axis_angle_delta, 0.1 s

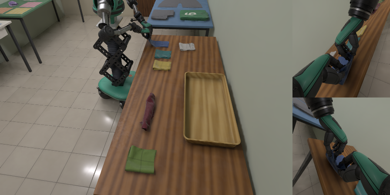R 340 -61 856, 23 18 -95, 75 60 30, 0, tips 16 45 122, 22 56 126, 5 55 123, -12 51 122, -28 53 109. L 339 11 855, 23 -18 -96, -76 58 -29, 0, tips 16 -45 122, 22 -57 126, 5 -55 124, -12 -51 122, -28 -53 110. Base. Camera 607 -1836 1680, -13 74 -66, 99 14 -3

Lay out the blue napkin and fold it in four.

right position: 1.3 -0.1 1.0; rotation: -0.56 0.83 0.01 1.8; thumb: 0.2 1.4 -0.6; index: -0.2 -1.4 -0.5; middle: 0.0 -0.3 -0.1; ring: 0.0 -0.1 0.0; little: 0.0 0.0 0.0
left position: 1.4 0.1 1.0; rotation: 0.77 0.63 0.00 1.8; thumb: 0.2 -1.5 -0.7; index: -0.2 1.3 -0.5; middle: 0.0 0.3 -0.2; ring: 0.0 0.0 0.0; little: 0.0 0.0 0.0
base: 0.0 0.0 0.0
